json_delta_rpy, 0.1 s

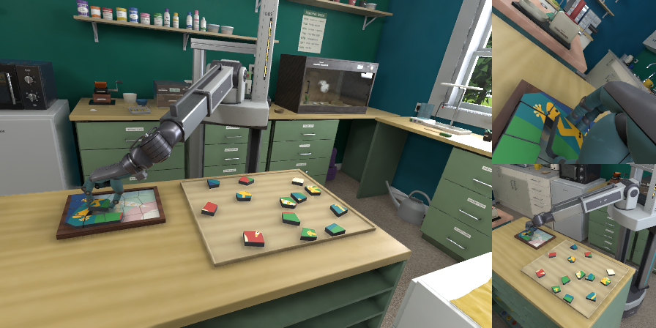R 734 -275 49, 6 -25 -97, 21 -94 26, 41, tips 15 16 122, 24 73 123, 6 71 122, -8 29 64, -17 31 56. Base. Camera 1405 136 490, -92 0 -38, -4 100 9

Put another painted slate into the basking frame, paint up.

{"arm": {"position": {"x": -0.3, "y": -0.2, "z": -2.6}, "grip": 0.28}}
